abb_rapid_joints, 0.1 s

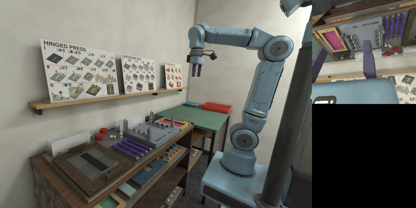R joints -10 -12 3 95 -40 119 -27, 321 69 1260, 0 0 -100, 0 100 0, 72. Torso joints 459. Base. Camera 63 791 1254, 54 -81 -21, -82 -57 6
MoveAbsJ [-9.9,-12.1,3.4,95.3,-39.8,119.4,-27.2], vmax, fine, tool0;
g_MoveTo 72.0;
Set_torso [459.4];
Set_base [0.0,0.0,0.0];

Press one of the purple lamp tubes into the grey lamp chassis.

MoveAbsJ [-9.9,-12.2,3.4,95.4,-39.9,119.5,-27.3], vmax, fine, tool0;
Set_base [1.2,45.5,0.0];
